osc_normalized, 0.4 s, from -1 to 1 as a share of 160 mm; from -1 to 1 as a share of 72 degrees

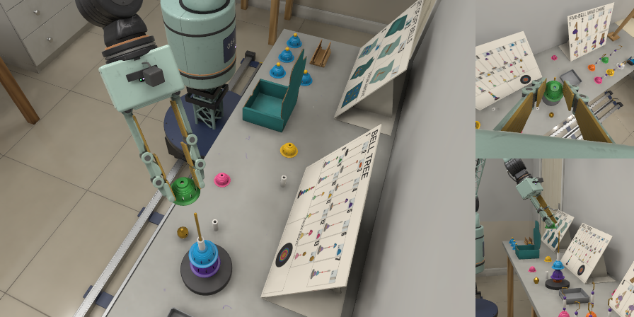R 427 -873 350, 48 -37 -80, -62 -78 0, 47. Base. Camera 679 -1186 935, -24 55 -80, 92 39 -1

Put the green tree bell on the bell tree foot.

[0.189, -0.148, -0.064, 0.000, 0.000, 0.000, 0.62, 0.000, 0.000, 0.000]
